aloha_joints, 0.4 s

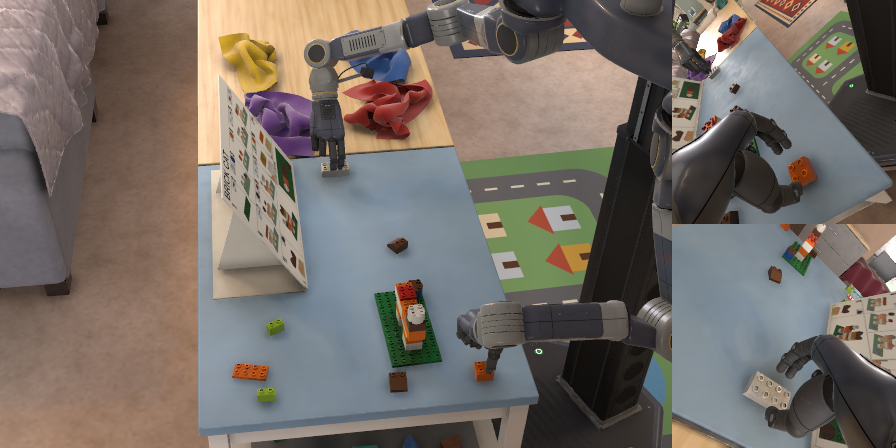R joints 89 66 -96 48 112 -83 -115, 333 -533 805, 0 0 -100, 36 93 0, 44, tips 15 17 124, 24 76 125, 7 76 125, -10 40 66, -21 39 59. L joints 52 29 -69 88 64 -100 -89, 368 131 813, 0 0 -100, 40 92 0, 43, tips 15 -18 124, 23 -75 125, 7 -76 125, -10 -41 66, -21 -39 60. Torso joints 604. Base. Camera 1122 1008 2138, -34 -66 -66, -89 46 -1
[0.915, 0.499, -1.210, 1.537, 1.119, -1.738, -1.561, 0.45, 0.015, -0.018, 0.124, 0.023, -0.075, 0.125, 0.007, -0.076, 0.125, -0.010, -0.041, 0.066, -0.021, -0.039, 0.060, 1.550, 1.160, -1.676, 0.832, 1.948, -1.452, -2.006, 0.45, 0.015, 0.017, 0.124, 0.024, 0.076, 0.125, 0.007, 0.076, 0.125, -0.010, 0.040, 0.066, -0.021, 0.039, 0.059, 0.604, 0.000, 0.000, 0.000]

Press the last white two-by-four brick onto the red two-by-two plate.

[0.916, 0.498, -1.210, 1.538, 1.118, -1.738, -1.562, 0.45, 0.015, -0.018, 0.124, 0.023, -0.075, 0.125, 0.007, -0.076, 0.125, -0.010, -0.041, 0.066, -0.021, -0.039, 0.059, 1.518, 1.115, -1.670, 0.757, 1.930, -1.437, -2.057, 0.45, 0.015, 0.017, 0.124, 0.024, 0.075, 0.125, 0.007, 0.076, 0.125, -0.010, 0.041, 0.066, -0.021, 0.039, 0.060, 0.604, 0.000, 0.000, 0.000]
